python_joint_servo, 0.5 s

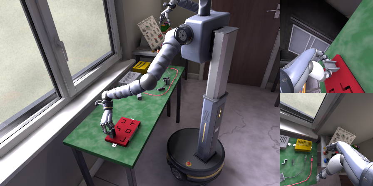R joints 91 42 -65 108 -115 97 -122, 556 -166 500, 0 0 -100, 100 0 0, 96, tips 15 -12 123, 21 106 124, 4 106 125, -13 107 122, -28 104 102. L joints -25 58 14 67 29 -87 89, 146 729 69, -35 -16 -92, 45 -90 -1, 29, tips 14 -23 124, 23 -68 125, 6 -68 125, -10 -43 56, -22 -42 51. Torso joints 847. Base. Camera -670 1060 892, 68 -49 -55, -62 -78 -8
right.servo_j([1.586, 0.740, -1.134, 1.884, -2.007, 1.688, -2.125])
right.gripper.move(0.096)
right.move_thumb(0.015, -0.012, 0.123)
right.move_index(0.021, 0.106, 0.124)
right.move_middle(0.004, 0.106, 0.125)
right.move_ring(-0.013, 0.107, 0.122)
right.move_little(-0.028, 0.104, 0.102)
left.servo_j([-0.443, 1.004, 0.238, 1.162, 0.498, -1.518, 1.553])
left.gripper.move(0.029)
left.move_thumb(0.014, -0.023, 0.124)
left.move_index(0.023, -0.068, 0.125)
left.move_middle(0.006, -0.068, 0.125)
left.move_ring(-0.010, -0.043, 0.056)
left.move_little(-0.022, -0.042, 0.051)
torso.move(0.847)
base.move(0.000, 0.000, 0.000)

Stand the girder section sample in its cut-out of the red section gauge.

right.servo_j([1.588, 0.735, -1.135, 1.882, -2.008, 1.690, -2.124])
left.servo_j([-0.363, 0.979, 0.179, 1.083, 0.470, -1.486, 1.548])
left.gripper.move(0.014)
left.move_thumb(0.016, -0.047, 0.118)
left.move_index(0.022, -0.056, 0.122)
left.move_middle(0.005, -0.057, 0.121)
